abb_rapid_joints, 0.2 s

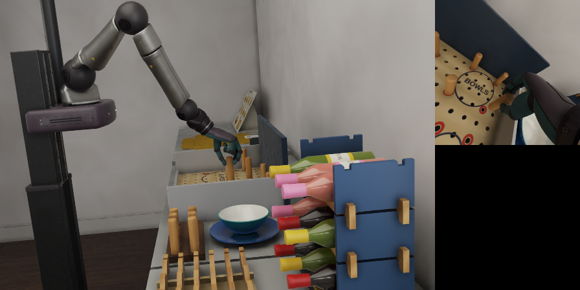R joints 41 63 31 108 9 -25 -45, 566 -81 185, 9 0 -100, 100 1 9, 18, tips 15 30 124, 23 63 125, 6 62 125, -10 43 56, -22 42 51. Torso joints 872. Base. Camera 497 -1664 556, 2 98 -19, 100 -4 -8
MoveAbsJ [40.9,63.0,30.7,108.3,9.3,-25.3,-45.4], vmax, fine, tool0;
g_MoveTo 17.7;
Set_thumb [15.3,30.0,124.2];
Set_index [23.3,62.9,125.3];
Set_middle [5.8,62.4,125.3];
Set_ring [-10.3,42.6,55.6];
Set_little [-21.9,41.6,51.1];
Set_torso [871.9];
Set_base [0.0,0.0,0.0];

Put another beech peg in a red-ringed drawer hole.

MoveAbsJ [40.8,70.9,30.3,104.4,5.5,-28.4,-45.9], vmax, fine, tool0;
g_MoveTo 3.2;
Set_thumb [15.9,42.3,120.8];
Set_index [22.4,57.0,123.7];
Set_middle [5.7,55.4,122.3];
Set_ring [-10.4,43.1,55.4];
Set_little [-21.3,40.7,51.8];
Set_base [-0.1,0.1,0.0];
